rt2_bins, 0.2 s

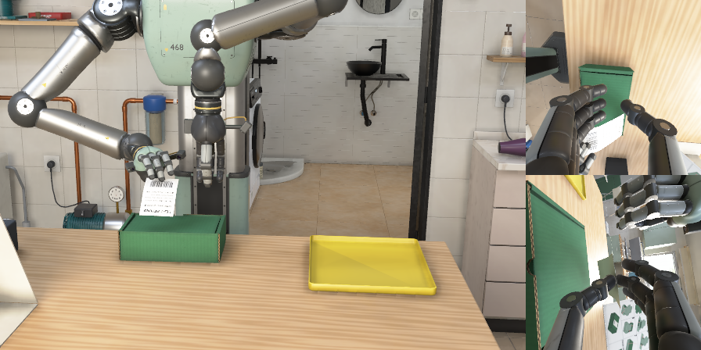R 442 -40 161, 88 45 -15, 18 -4 98, 0, tips 0 -5 142, 23 21 147, 0 9 144, -23 21 147. L 494 80 188, -1 0 -100, 100 3 -1, 21, tips 0 20 145, 23 -18 146, 0 -18 146, -23 -18 147. Base. Camera 2025 313 595, -97 -7 -25, -7 100 1

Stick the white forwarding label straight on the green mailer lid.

0 129 137 126 128 128 128 255 128 128 128 128 128 128 128 128 128 128 128 128 128 129 128 128 128 128 213 128 128 128 128 128 128 128 128 128 128 128 128 128 128 128
